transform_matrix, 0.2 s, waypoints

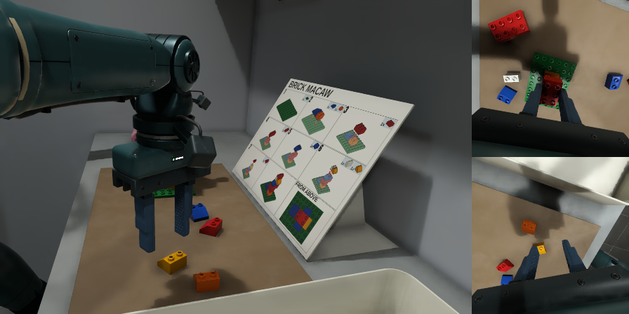R 387 -267 99, 0 -1 -100, -85 -52 0, 44. L 429 68 78, 1 0 -100, 5 -100 0, 31. Base. Camera 349 -644 327, 30 90 -31, 95 -30 6
right matrix: 0.520 -0.854 0.004 0.387 -0.854 -0.520 -0.006 -0.267 0.007 0.000 -1.000 0.099; gripper: 0.044
left matrix: 0.999 0.048 0.011 0.429 0.048 -0.999 0.003 0.068 0.011 -0.002 -1.000 0.078; gripper: 0.031
base: 0.000 0.000 0.000

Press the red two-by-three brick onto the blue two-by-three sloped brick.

left matrix: 1.000 0.004 0.007 0.428 0.004 -1.000 0.008 0.070 0.007 -0.008 -1.000 0.071; gripper: 0.000
